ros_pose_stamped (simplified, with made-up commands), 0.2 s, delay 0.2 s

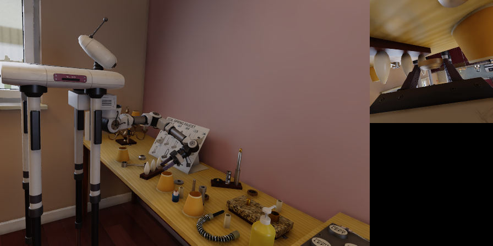R 515 -193 86, -78 25 -57, -30 -95 0, 58. Base. Camera -281 -1355 637, 61 77 -19, 79 -61 9
pose: {position: {x: 0.5149, y: -0.1927, z: 0.0863}, orientation: {x: -0.875, y: 0.135, z: 0.459, w: 0.072}}
gripper: {position: 0.0581}
base: {forward: 0.0000, left: 0.0000, turn_left: 0.000}

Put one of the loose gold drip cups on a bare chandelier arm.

pose: {position: {x: 0.5142, y: -0.1931, z: 0.1107}, orientation: {x: -0.883, y: 0.030, z: 0.451, w: 0.126}}
gripper: {position: 0.0538}
base: {forward: 0.0000, left: -0.0001, turn_left: 0.000}
